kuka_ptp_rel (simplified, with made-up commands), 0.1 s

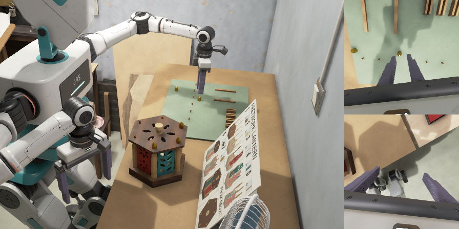R joints 99 74 -74 129 -72 107 -91, 319 -299 148, 0 0 -100, -50 -87 0, 128. L joints 107 65 -107 78 97 -91 31, 489 472 76, -2 0 -100, 33 -95 -1, 32. Torso joints 267. Base. Camera 735 -1008 948, -20 80 -56, 96 27 4

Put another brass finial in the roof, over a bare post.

R: PTP_REL {A1 0.00, A2 -0.06, A3 -0.01, A4 -0.02, A5 0.00, A6 0.01, A7 0.04}
L: PTP_REL {A1 -0.31, A2 0.02, A3 -0.03, A4 -0.36, A5 -0.10, A6 0.24, A7 -0.59}
